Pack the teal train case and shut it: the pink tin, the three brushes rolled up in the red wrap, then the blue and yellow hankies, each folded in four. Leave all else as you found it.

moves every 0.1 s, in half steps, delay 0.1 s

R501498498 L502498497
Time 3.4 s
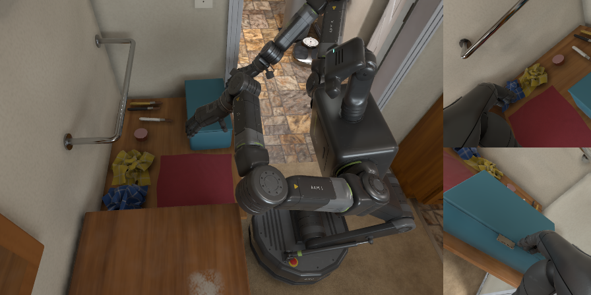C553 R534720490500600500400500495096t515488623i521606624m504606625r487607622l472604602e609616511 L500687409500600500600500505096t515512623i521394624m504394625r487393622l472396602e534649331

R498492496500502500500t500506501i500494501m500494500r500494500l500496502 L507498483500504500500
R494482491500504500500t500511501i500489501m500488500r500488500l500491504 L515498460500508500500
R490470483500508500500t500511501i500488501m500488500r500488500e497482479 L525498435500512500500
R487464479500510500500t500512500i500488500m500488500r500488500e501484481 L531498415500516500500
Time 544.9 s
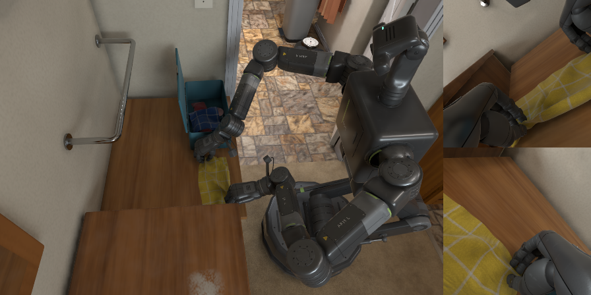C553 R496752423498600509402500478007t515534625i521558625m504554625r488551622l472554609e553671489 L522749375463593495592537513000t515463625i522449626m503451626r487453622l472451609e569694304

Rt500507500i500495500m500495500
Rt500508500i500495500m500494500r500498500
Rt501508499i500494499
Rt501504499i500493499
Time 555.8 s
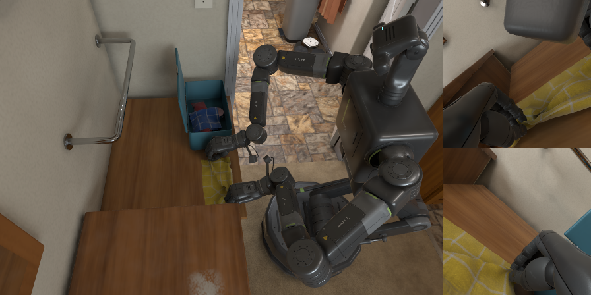C553 R503749421460592500409461489000t513539626i517553626m502549627r488547621l472549610e556679494 L522749375463593495592537513000t514463625i522449626m503451626r487453622l472451609e569694304

Rt504523491i503489496m502496496r499504501l500503500
Rt503505497i504501499m502506499r499511501l499509500
Rt502491499i503510500m500514499r500514500l500515500
Rt501488499i502512500m501514499r500514500
Rt500486500i501512500m501511499r501510500
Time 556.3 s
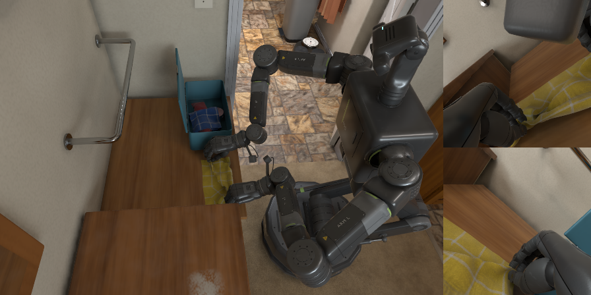C553 R503749421461592500409461489006t515537624i520558625m503559626r487558622l472560610e556679494 L522749375463593495592537513000t514463625i522449626m503451626r487453622l472451609e569694304

Rt500493500i501505500m501504500l501505500
Rt500498500i500501500
Rt500501500
hold
hold
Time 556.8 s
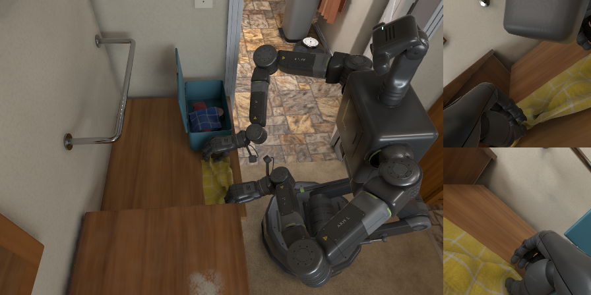C553 R503749421461592500409461489023t515528624i521565626m504565626r488566622l473567610e556679494 L522749375463593495592537513000t514463625i522449626m503451626r487453622l472451609e569694304

R503488499501500496500t500496500i500505500m500505500r500505500l500505500
R504480501500500493500t500490500i500510500m500510500r500510500l500510500e496476502
R504470501500500490500l500510500
R506470502499500487500
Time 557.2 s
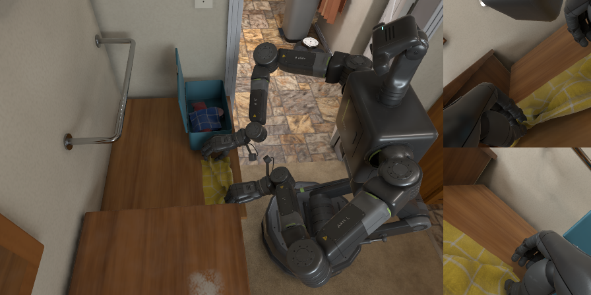C553 R503747421464593500407464489035t515522624i521572626m504572626r488573622l473574610e555677494 L522749375463593495592537513000t514463625i522449626m503451626r487453622l472451609e569694304

R507468500500500486500
R509472501501498484500
R518476498502498479500
R530478499502498475500
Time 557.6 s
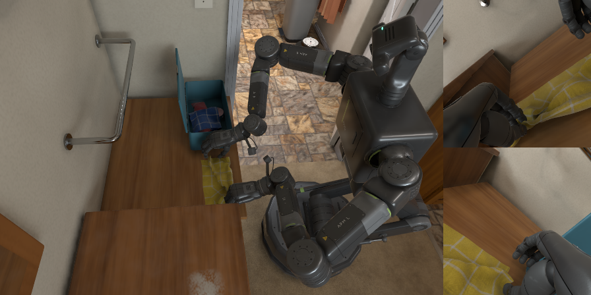C553 R505741421474597500404474488042t515518624i521575626m504575626r488576622l473578610e555671496 L522749375463593495592537513000t514463625i522449626m503451626r487453622l472451609e569694304

R542484499504496473500e500464500
R544488499505496475500
R546498497505498479500
R543508498501500484500
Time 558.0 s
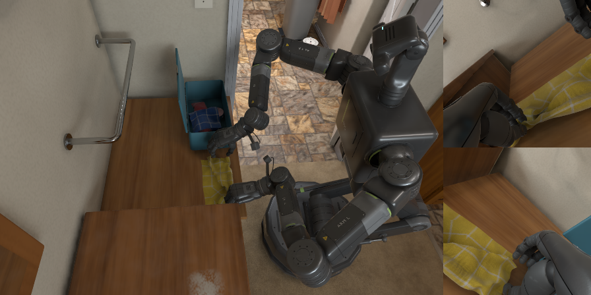C553 R514738421492600503401492486042t515518624i521575626m504575626r488576622l473578610e556664496 L522749375463593495592537513000t515463625i522449626m503451626r487453622l472451609e569694304

R536514500501500488500
R528512502500500493500
R516508501
R507502500501500498500
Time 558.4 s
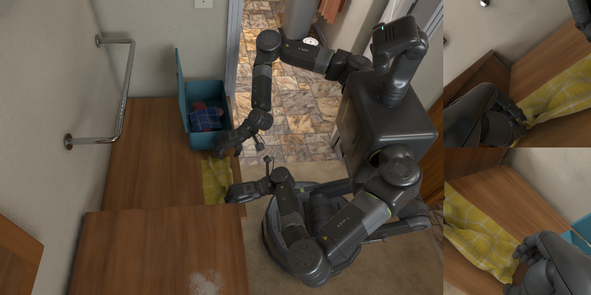C553 R521741421499600503401500486042t515518624i521575626m504575626r488576622l473578610e556665497 L522749375463593495592537513000t515463625i522449626m503451626r487453622l472451609e569694304

hold
hold
R501508498499502502500t500503500i500497500m500497500r500496499l500499500
R501520498498504503500t500504500i500498500m500499500r500495499l500495500
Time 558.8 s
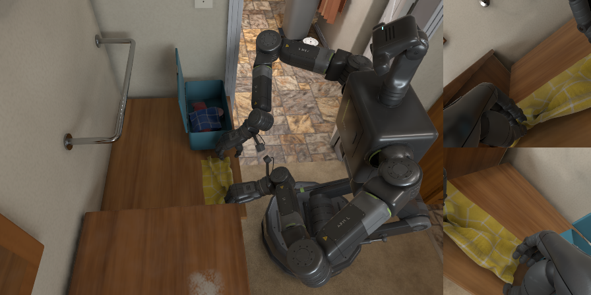C553 R521742421500600504401500486042t515518624i521575626m504575626r488576622l473578610e556665496 L522749375463593495592537513000t515463625i522449626m503451626r487453622l472451609e569694304

R501526498498506503500t501512498i500494499m500497499e497520491
R501522498498506503500t500501500i500499500m500499500l500498500e497516491
R501512498t500508498i500494499m500496499l500499500e497508493
Rt499497501i500500501m500498500
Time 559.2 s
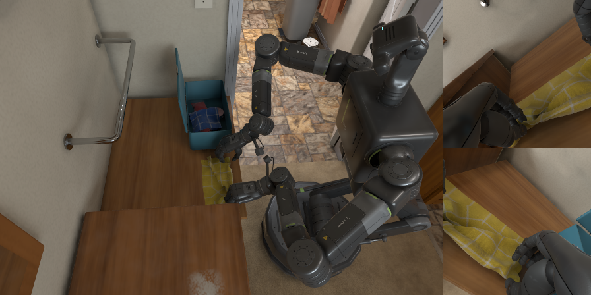C553 R521747420498600502401498490032t515525624i521571625m504573625r488571621l473574610e555668495 L522749375463593495592537513000t515463625i522449626m503451626r487453622l472451609e569694304

Rt500504500i500497500
Rt500496501i500502500
Ri500501500
hold
hold
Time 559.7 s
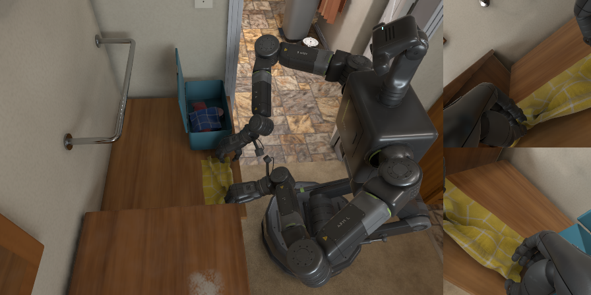C553 R521747420498600502401498490031t515524624i521570625m504571625r488571621l472573610e555669495 L522749375463593495592537513000t514463625i522449626m503451626r487453622l472451609e569694304

R502504501
R503510502
R503516502
R502516501
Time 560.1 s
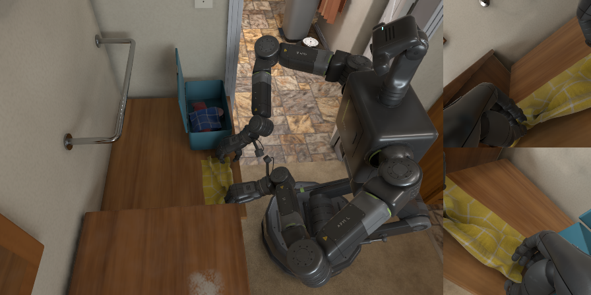C553 R521749420498600502401498490032t515524624i521571626m504571625r488571621l472573610e555670495 L522749375463593495592537513000t515463625i522449626m503451626r487453622l472451609e569694304

R503514499502500501500
R503510499
hold
R502500501
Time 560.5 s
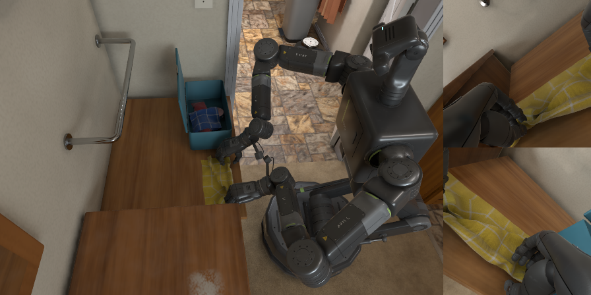C553 R521752420497600503401498490032t515524624i521571626m504571625r488571621l472573610e555672494 L522749375463593495592537513000t515463625i522449626m503451626r487453622l472451609e569694304

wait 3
R500500500
R500502500
R502504501
hold
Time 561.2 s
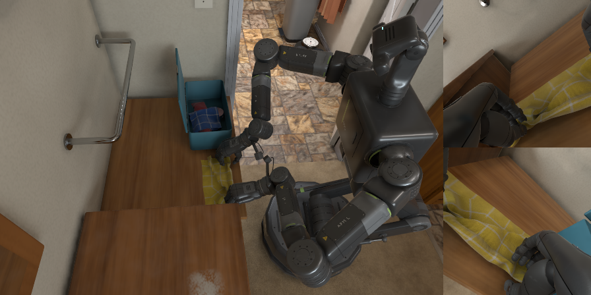C553 R521752420497600503401498490032t515524624i521571626m504571625r488571621l472573610e555672494 L522749375463593495592537513000t515463625i522449626m503451626r487453622l472451609e569694304

R502502501
R502502501
R503504499
hold
hold
